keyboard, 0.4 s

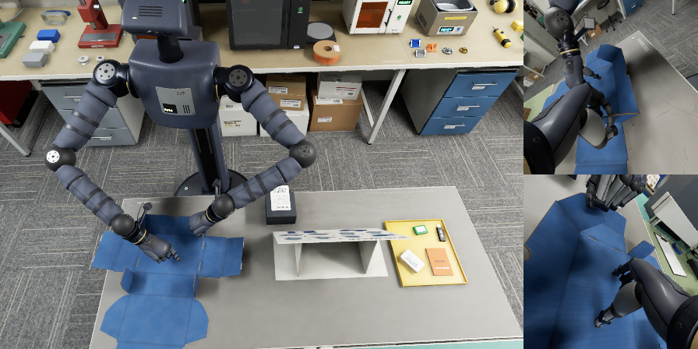R -368 1173 421, 1 100 -1, 92 -1 -40, 66, tips 12 -10 124, 14 97 126, 7 45 63, -10 42 56, -22 42 52. L -226 1112 505, 1 100 9, 98 -2 19, 0, tips 17 -35 106, 20 -50 106, 6 -44 66, -10 -40 59, -21 -40 53. Base. Camera 1186, 0 83 56, 100 0 0

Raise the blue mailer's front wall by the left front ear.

R> x15 thumb -1 2 0 index -1 -3 0 middle 0 0 1 ring -1 0 1 little 0 0 1 L> a2 f8 s40 i4 middle 0 -1 -3 little 0 -1 -1
